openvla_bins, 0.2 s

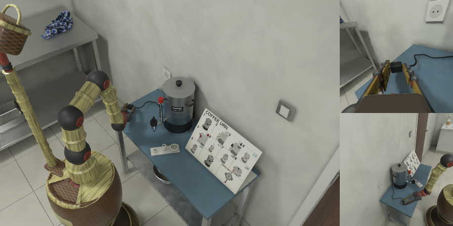R -271 -37 2102, 13 -38 91, 98 16 -8, 39. Base. Camera 1557, 0 -69 -72

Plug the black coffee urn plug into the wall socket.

150 100 121 148 118 175 59 128 128 128
